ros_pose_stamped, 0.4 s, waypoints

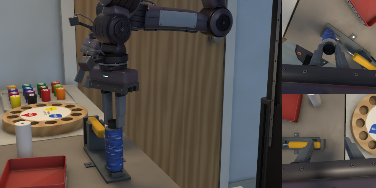R 460 -264 184, 42 -4 -91, -10 -99 0, 69. L 497 -14 141, 0 0 -100, 32 -95 0, 26. Base. Camera 913 781 428, -51 -83 -24, -85 53 -1
right_pose: {position: {x: 0.4604, y: -0.2642, z: 0.1841}, orientation: {x: 0.975, y: -0.050, z: 0.216, w: 0.010}}
right_gripper: {position: 0.0690}
left_pose: {position: {x: 0.4965, y: -0.0138, z: 0.1414}, orientation: {x: -0.987, y: -0.163, z: -0.002, w: 0.001}}
left_gripper: {position: 0.0262}
base: {forward: 0.0000, left: 0.0000, turn_left: 0.000}

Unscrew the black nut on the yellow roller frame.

right_pose: {position: {x: 0.4604, y: -0.2646, z: 0.1841}, orientation: {x: 0.975, y: -0.051, z: 0.216, w: 0.010}}
left_pose: {position: {x: 0.4965, y: -0.0153, z: 0.1417}, orientation: {x: -0.906, y: -0.424, z: 0.000, w: 0.001}}
left_gripper: {position: 0.0002}
